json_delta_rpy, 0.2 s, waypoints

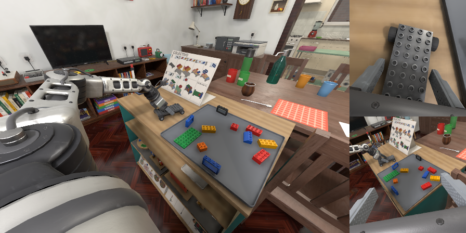R 340 -135 380, 51 77 -38, 85 -53 4, 110. L 507 534 31, 58 -16 -80, -27 -96 0, 78. Base. Head 46 36. Camera 101 63 431, 56 58 -59, 72 -70 0

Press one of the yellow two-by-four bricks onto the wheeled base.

{"right": {"position": {"x": 0.6, "y": 0.7, "z": -0.2}}, "left": {"position": {"x": 0.0, "y": 0.0, "z": 30.0}, "rotation": {"roll": 0.1, "pitch": 0.2, "yaw": 0.0}}, "head": {"pan": -0.3, "tilt": -0.4}}
